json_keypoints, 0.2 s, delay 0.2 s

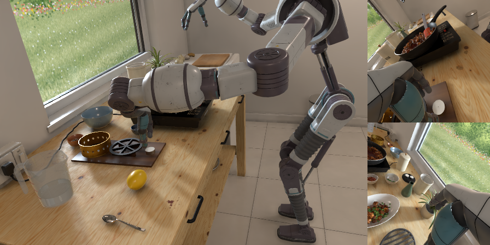R 681 -366 1214, 0 0 -100, 82 58 -1, 119, tips 21 -14 152, 30 130 154, 6 130 155. L 606 660 953, 0 0 -100, -27 96 0, 50, tips 21 -23 153, 30 -93 155, 6 -93 154. Base. Camera 122 1514 1461, 32 -84 -43, -95 -31 -10
{"right": {"points": [681.8, -365.4, 1334.2, 624.6, -405.9, 1214.6, 738.3, -326.0, 1213.8], "thumb": [21.3, -13.7, 151.9], "index": [29.9, 129.6, 153.6], "middle": [5.8, 130.3, 154.5]}, "left": {"points": [606.3, 660.0, 1072.9, 596.2, 693.9, 952.9, 615.4, 626.2, 952.8], "thumb": [21.2, -22.7, 153.1], "index": [30.2, -93.4, 154.8], "middle": [5.7, -93.4, 154.5]}, "base": [0.0, 0.0, 0.000]}

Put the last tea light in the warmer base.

{"right": {"points": [681.8, -365.3, 1334.4, 624.6, -405.8, 1214.8, 738.3, -325.9, 1214.0], "thumb": [21.2, -13.5, 151.9], "index": [30.0, 129.5, 153.6], "middle": [5.7, 130.2, 154.5]}, "left": {"points": [594.7, 658.0, 1041.3, 587.9, 692.6, 921.4, 600.6, 623.5, 921.3], "thumb": [21.4, -22.3, 153.2], "index": [30.1, -93.6, 154.8]}, "base": [0.0, 0.1, 0.000]}
